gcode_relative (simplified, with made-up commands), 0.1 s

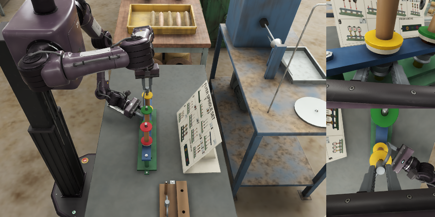R 386 104 268, -1 0 -100, -99 -15 1, 20. L 385 105 59, 89 -40 -24, -41 -91 0, 37. Base. Camera 424 -877 1124, 3 70 -72, 100 -3 2

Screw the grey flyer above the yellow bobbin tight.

T1 G91 G1 X0.2 Y0.4 Z-0.1 A0.0 B-0.2 C-12.0 S0.0
T2 G91 G1 X0.0 Y0.0 Z0.0 A0.0 B0.0 C0.0 S1.3
